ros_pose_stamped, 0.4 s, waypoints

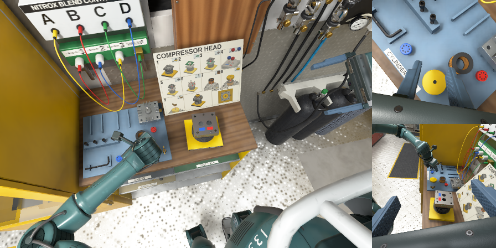R 382 -243 395, 12 95 -29, 95 -2 31, 110. L 466 299 103, 43 34 -84, 61 -79 -1, 38. Base. Camera 190 168 807, 41 -11 -91, -26 -97 0
right_pose: {position: {x: 0.3823, y: -0.2434, z: 0.3947}, orientation: {x: -0.505, y: -0.624, z: -0.506, w: 0.316}}
right_gripper: {position: 0.1100}
left_pose: {position: {x: 0.4655, y: 0.2989, z: 0.1026}, orientation: {x: -0.908, y: -0.306, z: -0.269, w: 0.097}}
left_gripper: {position: 0.0379}
base: {forward: 0.0000, left: 0.0000, turn_left: 0.000}

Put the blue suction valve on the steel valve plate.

left_pose: {position: {x: 0.4592, y: 0.3768, z: 0.0745}, orientation: {x: -0.864, y: -0.401, z: -0.275, w: 0.128}}
base: {forward: -0.0002, left: 0.0000, turn_left: 0.000}
